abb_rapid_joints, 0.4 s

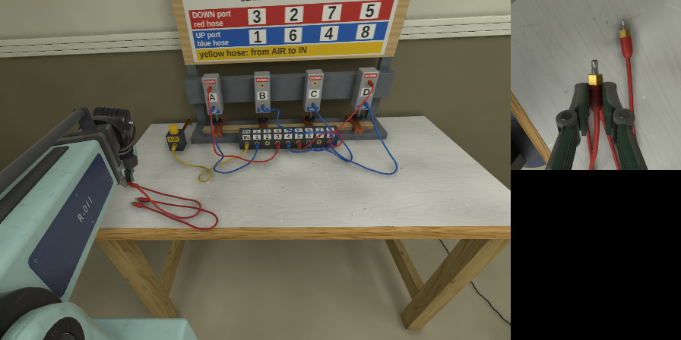R joints -15 84 35 35 15 -72 -52, 591 204 86, 14 29 -95, 90 -44 0, 13. Torso joints 715. Base. Camera 27 -236 563, 78 4 -62, 2 -100 -5
MoveAbsJ [-15.2,84.2,34.9,34.8,14.7,-72.1,-52.1], vmax, fine, tool0;
g_MoveTo 12.7;
Set_torso [714.9];
Set_base [0.0,0.0,0.0];

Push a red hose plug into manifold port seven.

MoveAbsJ [-2.1,85.1,13.7,13.7,14.3,-72.8,-50.5], vmax, fine, tool0;
g_MoveTo 0.0;
Set_base [-0.1,0.0,0.0];
